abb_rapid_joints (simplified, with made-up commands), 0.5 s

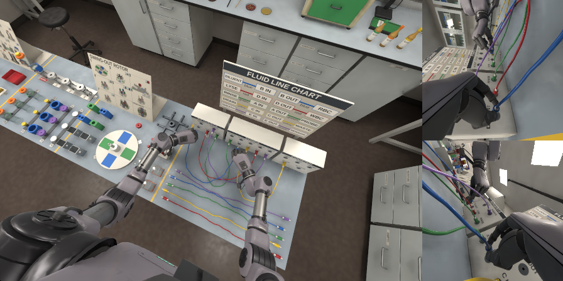R joints 6 -7 61 98 -42 -149, 516 3 65, 75 29 -59, 18 77 61, 1, tips 13 36 124, 21 58 125, 5 45 63, -12 43 56, -28 40 51. L joints 0 16 77 86 -39 -134, 514 270 65, 76 4 -65, -24 94 -23, 0, tips 9 -37 123, 21 -57 126, 5 -45 63, -12 -43 56, -28 -40 51. Torso joints 778. Base. Camera 211 23 926, 33 15 -93, 42 -91 0
T_ROB_R: MoveAbsJ [6.4,-7.2,61.3,98.4,-42.2,-148.6], v10, fine, tool0;
T_ROB_R: g_MoveTo 0.6;
T_ROB_R: Set_thumb [12.9,35.9,123.6];
T_ROB_R: Set_index [21.4,58.1,124.9];
T_ROB_R: Set_middle [5.0,44.8,62.8];
T_ROB_R: Set_ring [-11.8,42.8,55.6];
T_ROB_R: Set_little [-27.7,39.9,50.8];
T_ROB_L: MoveAbsJ [-0.2,16.1,77.3,85.9,-38.7,-133.6], v10, fine, tool0;
T_ROB_L: g_MoveTo 0.0;
T_ROB_L: Set_thumb [8.9,-36.6,123.5];
T_ROB_L: Set_index [21.3,-56.5,125.6];
T_ROB_L: Set_middle [5.0,-44.9,62.8];
T_ROB_L: Set_ring [-11.8,-42.9,56.0];
T_ROB_L: Set_little [-27.8,-40.3,50.9];
Set_torso [778.3];
Set_base [0.0,0.0,0.0];

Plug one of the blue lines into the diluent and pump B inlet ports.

T_ROB_R: MoveAbsJ [11.2,-6.5,52.9,102.7,-42.8,-153.4], v80, fine, tool0;
T_ROB_R: g_MoveTo 0.2;
T_ROB_R: Set_thumb [17.7,46.6,120.4];
T_ROB_R: Set_index [20.4,47.0,120.9];
T_ROB_R: Set_middle [5.0,44.3,63.1];
T_ROB_R: Set_ring [-11.6,42.3,55.8];
T_ROB_R: Set_little [-27.3,39.2,51.5];
T_ROB_L: MoveAbsJ [3.1,15.4,72.5,86.8,-39.4,-135.9], v40, fine, tool0;
T_ROB_L: g_MoveTo 0.5;
T_ROB_L: Set_thumb [16.3,-48.3,120.4];
T_ROB_L: Set_index [20.2,-43.4,120.7];
T_ROB_L: Set_middle [5.0,-44.7,62.9];
T_ROB_L: Set_ring [-11.8,-42.9,55.0];
T_ROB_L: Set_little [-27.5,-40.2,50.7];
Set_base [0.0,-0.1,0.0];
